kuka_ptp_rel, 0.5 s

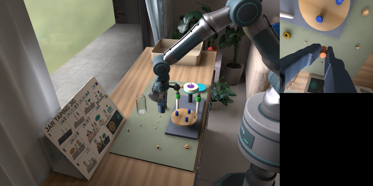R joints 5 31 100 0 48 15, 586 -51 131, 1 0 -100, 35 94 0, 15. Torso joints 228. Base. Camera 677 841 856, 1 -82 -57, -100 4 -8

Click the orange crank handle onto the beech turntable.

PTP_REL {A1 -0.70, A2 -9.29, A3 14.20, A4 0.37, A5 -4.83, A6 20.79}
GRIP(7.7)
